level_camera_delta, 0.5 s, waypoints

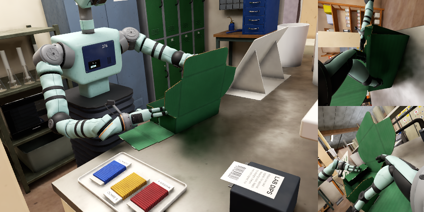R -51 377 861, 50 12 86, 86 -18 -48, 81, tips 13 -31 89, 18 110 90, 4 110 91. L 154 395 969, 18 74 -65, 85 21 47, 62, tips 13 -5 104, 19 -85 104, 4 -74 105. Base. Camera 456, -4 39 92, 100 9 0

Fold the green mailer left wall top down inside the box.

R511518525504516505500t500500500i500500500m500500500 L500500501500500500497t500499500i500503501m500501500 B500500500
